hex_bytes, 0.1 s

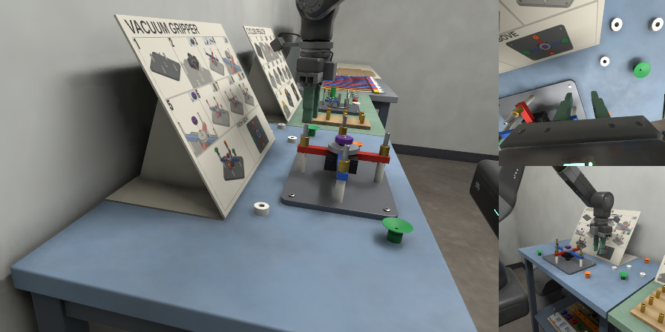R 144 167 762, 4 100 -2, 41 0 91, 35. Camera 257, 2 36 93, 100 -5 0

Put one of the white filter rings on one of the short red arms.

89F87B8218237EB9D7ADE
